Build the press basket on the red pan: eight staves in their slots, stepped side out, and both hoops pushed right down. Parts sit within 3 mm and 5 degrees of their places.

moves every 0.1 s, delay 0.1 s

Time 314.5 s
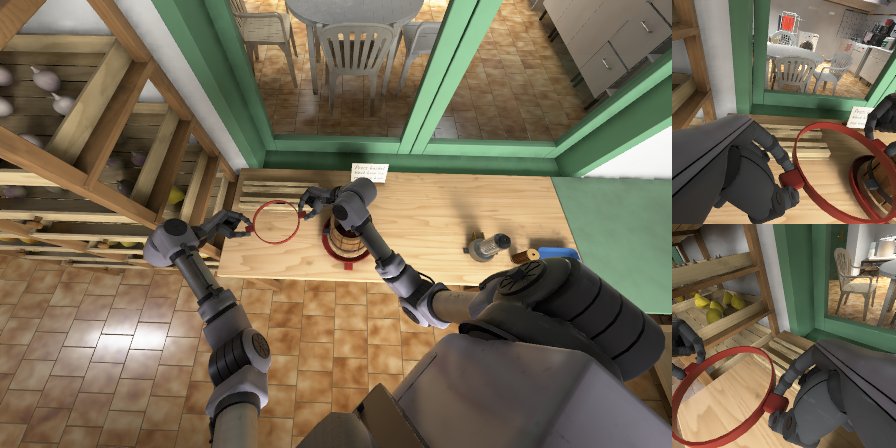C568 R480668328444574462458513590007t515531624i522562625m505545563r488543556l472540551e559652257 L435668316567574498512486402007t514468624i522438625m505456563r488458556l472461551e456629231 E459568

B469491431
Lt507461480m500499500r500499500l500499500 B470492434
B473493440
B479494453
B485495466
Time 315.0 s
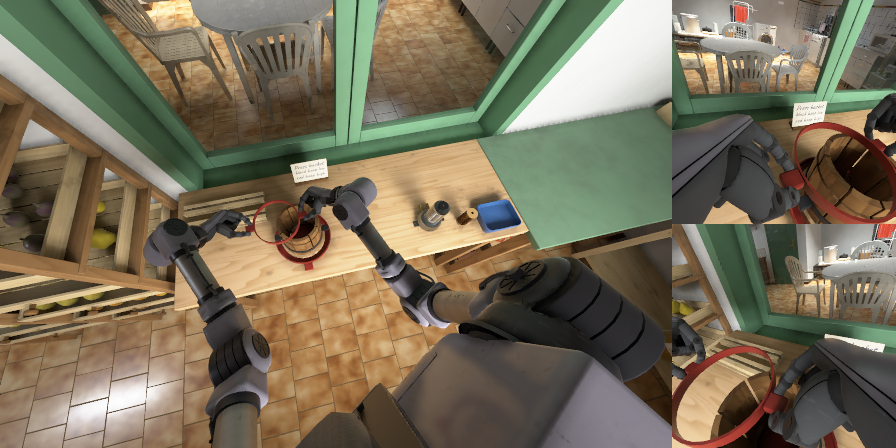C568 R479668328444574462457514589007t515531624i522562625m505545563r488543556l472540551e557652257 L433668315567574498512486402007t515469624i522438625m505455563r488457556l472460551e455629231 E459568

B493498482
hold
R497499500500498500500
hold
hold
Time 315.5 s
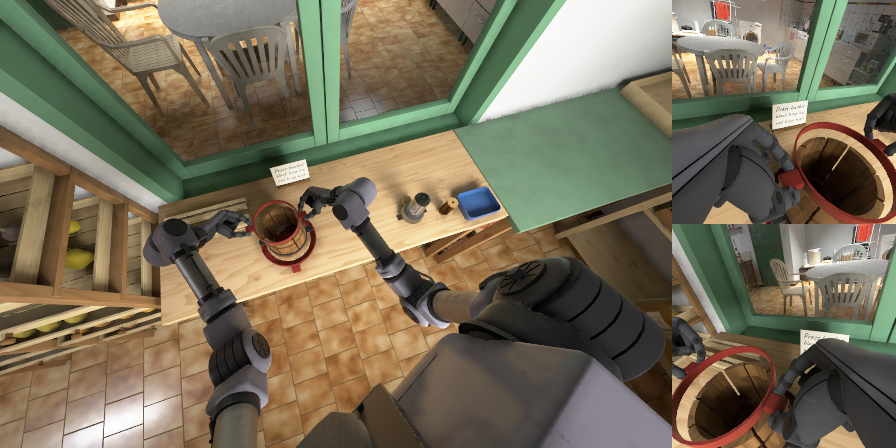C569 R478669323445574460454513588007t515531624i522562625m505545563r488543556l472540551e559653255 L433669309567574500516486402007t515469624i522438625m505455563r488457556l472460551e458631225 E459568

hold
hold
R500501500 L500501500500500500500
R502503500499500500500 L501503500
R503506500 L503506500499501500500
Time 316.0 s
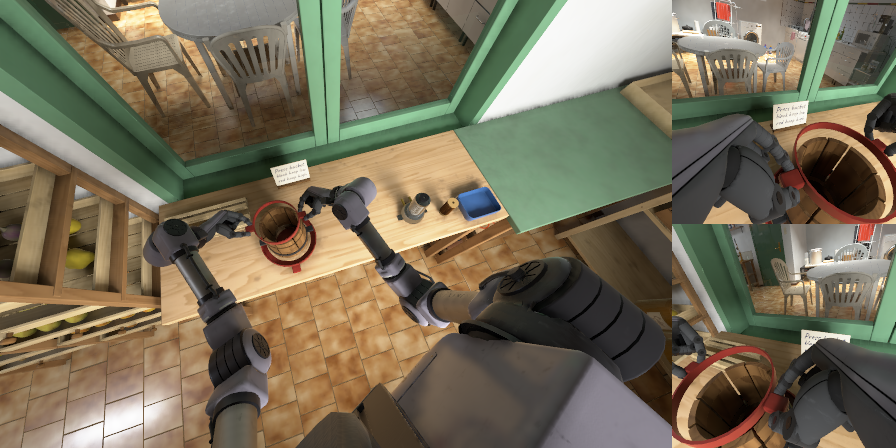C569 R478669323446574460454514588007t515531624i522562625m505545563r488543556l472540551e559653255 L433669309567574501516486402007t515469624i522438625m505455563r488457556l472460551e458631225 E459568

R503508500499499500500 L503507501498501500500
R503507500 L502506501
R502505501 L501504501
L500502500
R500500500 L499500500500501500500
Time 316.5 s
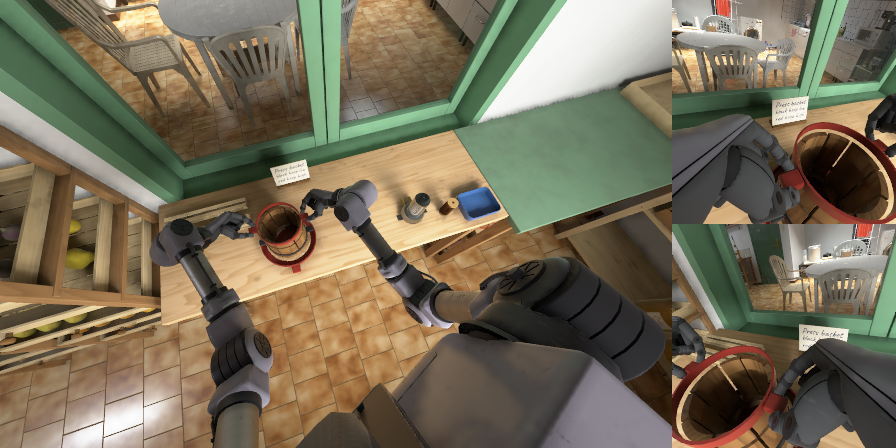C569 R479673323446573459454515588007t515531624i522562625m505545563r488543556l472540551e562653255 L435673309567574499516485403007t515468624i522438625m505455563r488457556l472460551e459631226 E459568

hold
hold
R500500500
R500501500499499500500 L500501500
R500501500499498500500 L500502499
R500503501 L500503499499500500500
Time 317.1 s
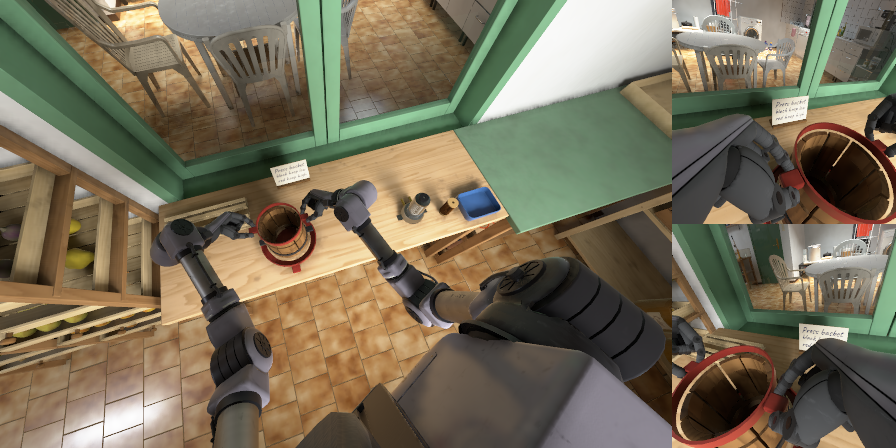C569 R479674323446573459455516588007t514531624i522562625m505545563r488543556l472540551e562653255 L434673309567574499516485402007t515468624i522438625m505455563r488457556l472460551e459631226 E459568

R500505501 L500504500
R500505500 L499505500
R500505500 L499505500
R500505500 L499505500
R500505500 L500505500
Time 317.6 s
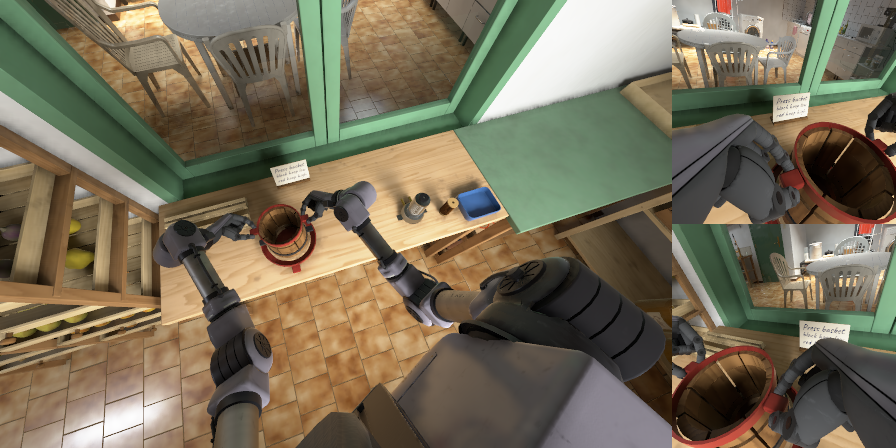C569 R479676323446573458454516587007t515531624i522562625m505545563r488543556l472540551e562653255 L434676309567574499517484403007t515468624i522438625m505455563r488457556l472460551e459631226 E459568

R500505500 L500505500
R500506500 L500505500
R500505500 L500505500
R500505501t507539480 L500505500
R500505500 L500505500
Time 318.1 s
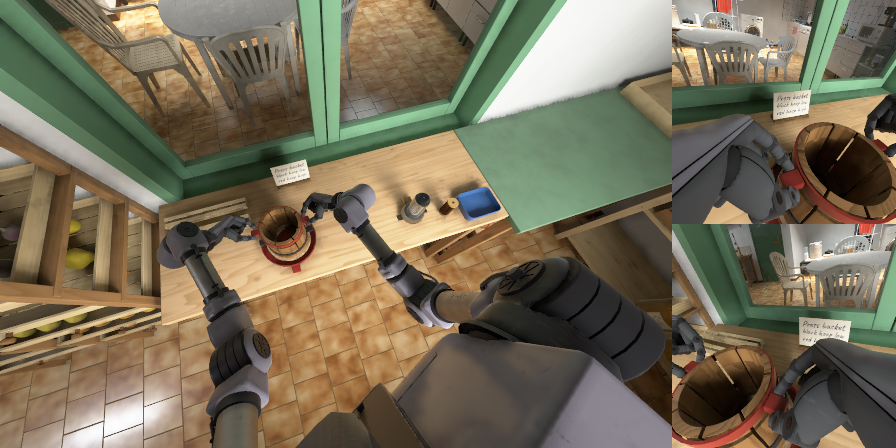C569 R479679323446573458454516587007t514531624i522562625m505545563r488543556l472540551e562653255 L434679309567574499517484403007t515469624i522438625m505455563r488457556l472460551e458631226 E459568

R500504500 L499504500
R500504500 L499503500
L500502500
L500501500500501499500
hold
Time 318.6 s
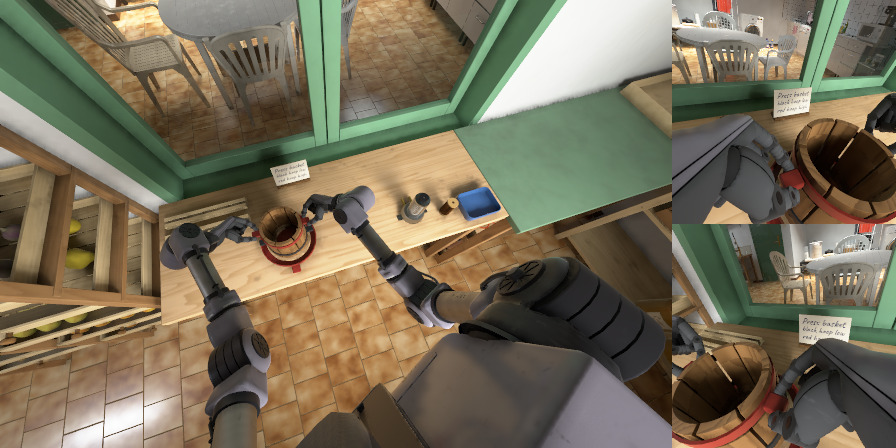C569 R479682323446573458454516587007t515531624i522562625m505545563r488543556l472540551e562653255 L434681309567574499517484403007t515468624i522438625m505455563r488457556l472460551e458630226 E459568

hold
hold
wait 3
R499499500
hold
hold
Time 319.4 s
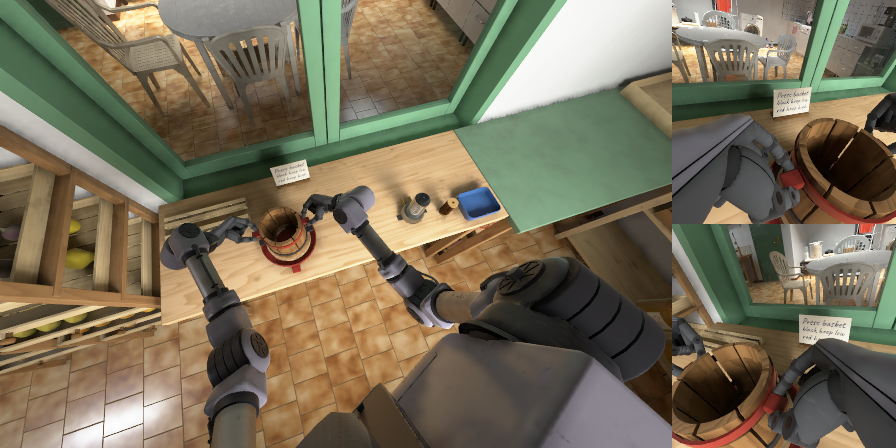C569 R479681323446573458454516587007t515531624i522562625m505545563r488543556l472540551e562653255 L434681309567574499516484403007t515469624i522438625m505455563r488457556l472460551e457630226 E459568

hold
R500500500500499501500
R500501500 L500500501501502501500
R501502500
R501501500501500501500 L501500501
R500501500 L501501500
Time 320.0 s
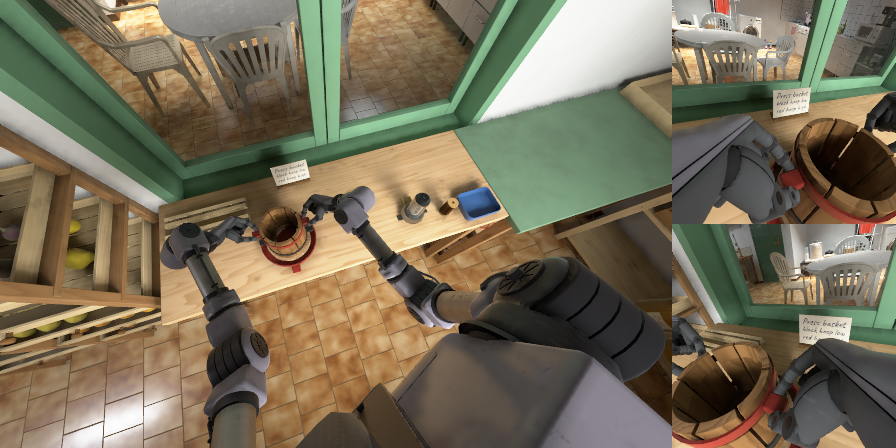C569 R479682323445573458454515587007t515531624i522562625m505545563r488543556l472540551e563653255 L434681309567575499516485402007t515469624i522438625m505455563r488457556l472460551e457630226 E459568

L500501500
R499500500
L500500500
R500500500
hold
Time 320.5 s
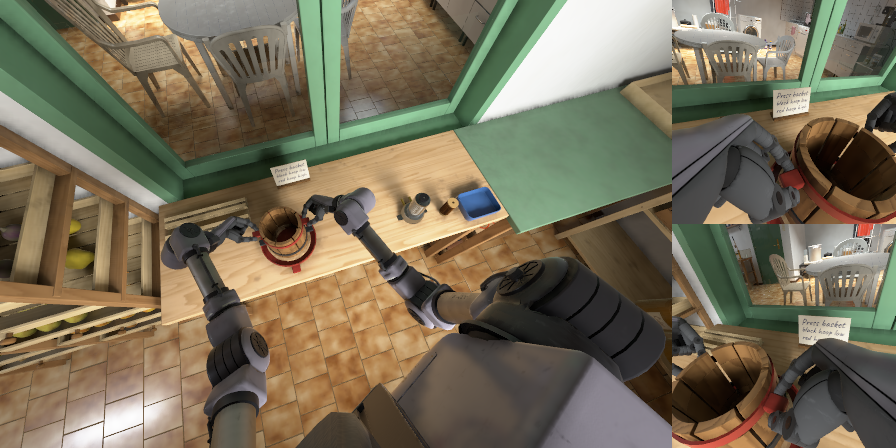C569 R479682323445573459454514588007t515531624i522562625m505545563r488543556l472540551e563653254 L434682309567575499516485402007t515469624i522438625m505455563r488457556l472460551e457630226 E459568

hold
Rt505531487i498471486 L500500501500500500500t505469487i498530486
Rt501511497i499489497 Lt501489497i499511497
Rt500499500i500501500 Lt500501500i500499500
hold
Ri500501500 Li500499500
